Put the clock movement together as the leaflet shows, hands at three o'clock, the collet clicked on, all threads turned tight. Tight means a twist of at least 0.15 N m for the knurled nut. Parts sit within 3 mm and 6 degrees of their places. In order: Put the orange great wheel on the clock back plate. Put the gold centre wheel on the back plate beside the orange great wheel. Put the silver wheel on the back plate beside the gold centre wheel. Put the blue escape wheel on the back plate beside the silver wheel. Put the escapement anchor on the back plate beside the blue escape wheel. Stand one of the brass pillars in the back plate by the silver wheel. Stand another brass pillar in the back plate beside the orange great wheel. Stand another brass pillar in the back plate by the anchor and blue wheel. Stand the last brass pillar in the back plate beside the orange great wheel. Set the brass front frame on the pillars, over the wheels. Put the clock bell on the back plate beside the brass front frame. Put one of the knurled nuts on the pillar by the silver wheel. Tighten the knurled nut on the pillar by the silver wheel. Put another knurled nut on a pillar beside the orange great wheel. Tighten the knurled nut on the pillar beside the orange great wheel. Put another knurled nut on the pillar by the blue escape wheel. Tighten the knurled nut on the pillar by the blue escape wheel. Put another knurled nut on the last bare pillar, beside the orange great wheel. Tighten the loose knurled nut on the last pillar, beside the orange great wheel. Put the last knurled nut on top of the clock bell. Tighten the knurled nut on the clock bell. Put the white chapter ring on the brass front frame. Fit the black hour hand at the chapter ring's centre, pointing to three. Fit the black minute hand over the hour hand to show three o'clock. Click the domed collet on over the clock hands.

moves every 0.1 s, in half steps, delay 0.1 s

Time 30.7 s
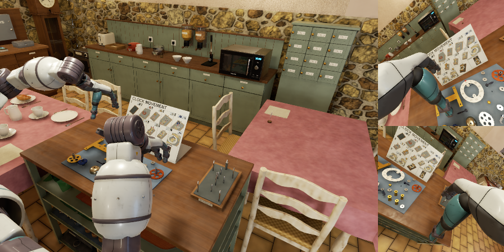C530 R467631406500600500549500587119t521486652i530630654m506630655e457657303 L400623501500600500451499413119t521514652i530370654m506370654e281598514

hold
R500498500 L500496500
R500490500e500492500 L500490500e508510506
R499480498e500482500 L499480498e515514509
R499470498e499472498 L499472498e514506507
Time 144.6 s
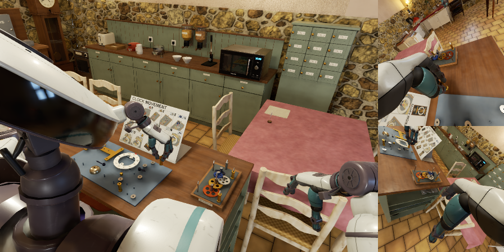C530 R593640376500600500479500598119t521486652i530630654m506630655e597647257 L473664465500600499400500505006t521456653i534429655m509430655e349618417

L601502521501482498500
L601502523501480498500
L601500523501480498500e583500524
L601502521502482499500e585496524
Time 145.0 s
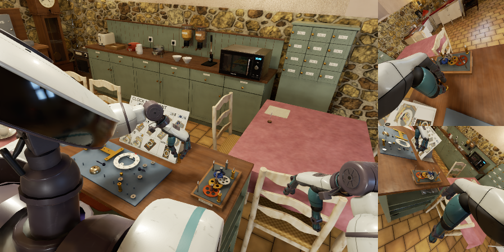C530 R593640376500600500479500598119t521486652i530630654m506630655e597647257 L494664470500600498400500491006t521456653i534429655m509430655e367619424

L601500523502482499500e587498519
L601504521501480498500e590500514
L599500524501480498500e590496512
L597500522502482499500
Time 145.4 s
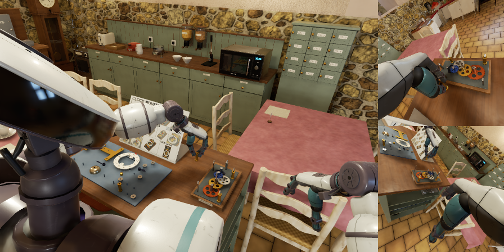C530 R593640376500600500479500598119t521486652i530630654m506630655e597647257 L516664475501600498403500477006t521456653i534429655m509430655e386619428

L586508519502484499500
L569508517504486499500
L538514511
L514518505
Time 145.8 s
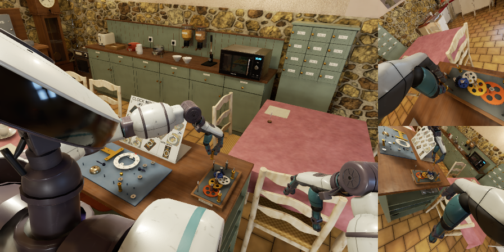C530 R593640376500600500479500598119t521486652i530630654m506630655e597647257 L536665479501600498406500465006t521456653i534429655m509430655e406618429

hold
L498504501
hold
L500502500
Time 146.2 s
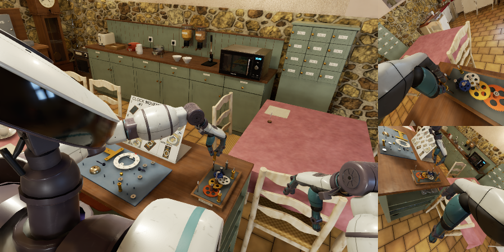C530 R593640376500600500479500598119t521486652i530630654m506630655e597647257 L536667480501600499406501465006t521456653i534429655m509430655e406619429

hold
hold
hold
L498502501498498499500i499505498m500503499
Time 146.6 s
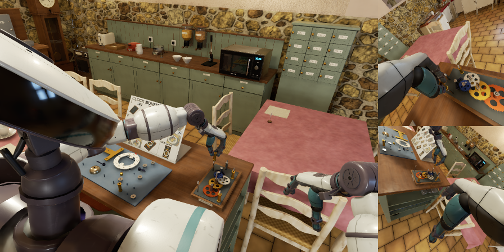C530 R593640376500600500479500598119t521486652i530630654m506630655e597647257 L536667480501600499406501465006t521456653i534429655m509430655e406619429

L499504502495498497500
L499508502
L500510500
L501512498
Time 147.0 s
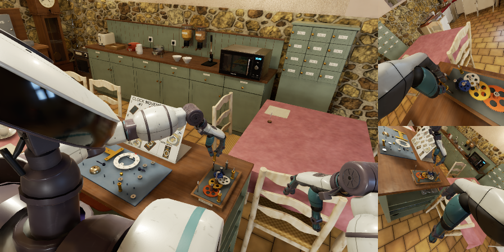C530 R593640376500600500479500598119t521486652i530630654m506630655e597647257 L536668480503600497407501464006t521456653i534430655m509430655e406620428

L500510500
L500506500
hold
hold
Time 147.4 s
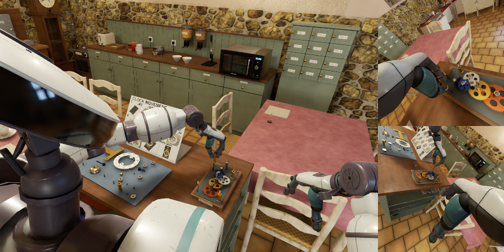C530 R593640376500600500479500598119t521486652i530630654m506630655e597647257 L536670480503600497407501464006t521456653i534430655m509430655e406621428

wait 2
L499500498502500501500
L501500498505500503500
L501502498505500503500
L500506500
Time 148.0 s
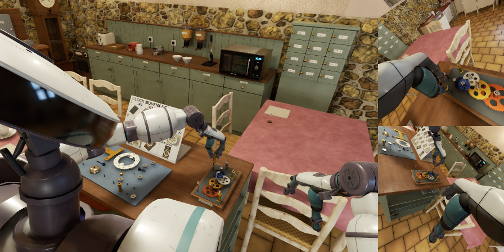C530 R593640376500600500479500598119t521486652i530630654m506630655e597647257 L536670480501600499407501464006t521456653i534430655m509430655e406620428

L500514500501500502500
L500518500
L500522500
L500524500
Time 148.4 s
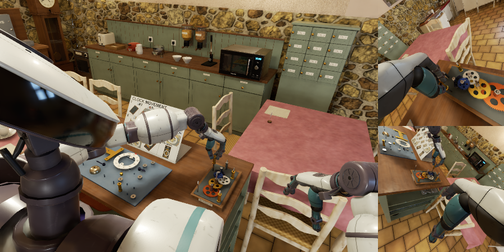C530 R593640376500600500479500598119t521486652i530630654m506630655e597647257 L536672480500600500407500464006t521456653i534430655m509430655e407622428

L498530501e499508498
L500528500e499506498
L500520500
L500520500
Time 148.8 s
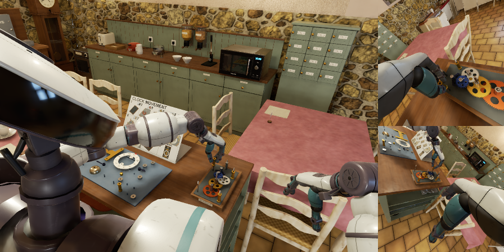C530 R593640376500600500479500598119t521486652i530630654m506630655e597647257 L536678480500600500407500464006t521456653i534430655m509430655e407623427

L498522501
L500522500
L500520500
L500516500
